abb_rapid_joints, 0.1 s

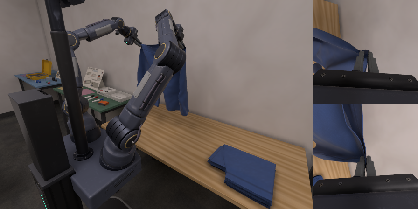R joints 4 24 60 62 107 -73 -52, 592 -135 1429, 85 0 -53, 53 0 85, 4. L joints -46 13 -33 63 -22 53 99, 592 221 1430, 85 0 -53, 53 -1 85, 9. Torso joints 562. Base. Camera -277 -639 1458, 72 57 -38, 63 -78 2
T_ROB_R: MoveAbsJ [4.3,23.9,59.5,61.9,107.2,-72.7,-52.2], vmax, fine, tool0;
T_ROB_R: g_MoveTo 3.8;
T_ROB_L: MoveAbsJ [-45.9,12.5,-33.5,63.2,-22.3,52.9,99.5], vmax, fine, tool0;
T_ROB_L: g_MoveTo 9.1;
Set_torso [562.3];
Set_base [0.0,0.0,0.0];

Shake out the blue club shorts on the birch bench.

T_ROB_R: MoveAbsJ [4.3,23.8,59.5,61.9,107.2,-72.7,-52.2], vmax, fine, tool0;
T_ROB_R: g_MoveTo 5.1;
T_ROB_L: MoveAbsJ [-45.9,12.5,-33.5,63.2,-22.4,52.9,99.5], vmax, fine, tool0;
T_ROB_L: g_MoveTo 5.9;
